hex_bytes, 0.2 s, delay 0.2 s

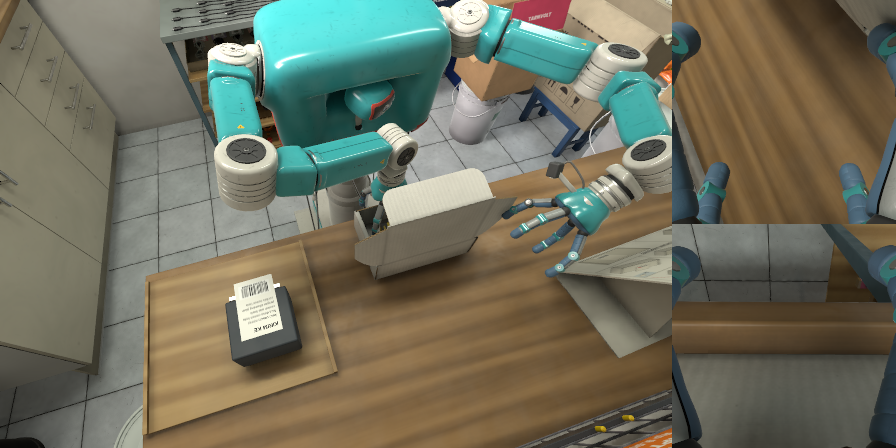R 102 678 453, 2 100 -5, 88 -4 -47, 118, tips 0 -65 123, 66 0 123, 0 66 123, -67 0 122. L 340 545 293, -69 67 -25, -28 7 96, 117, tips 0 65 123, 65 0 123, 0 -66 123, -66 0 123. Base. Camera 1488, -3 85 53, 100 4 0

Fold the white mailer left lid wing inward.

8008008008008008000F580080080080080080080080080080780080E8388F287E898889780110800800800800800800800800800800800800800800800
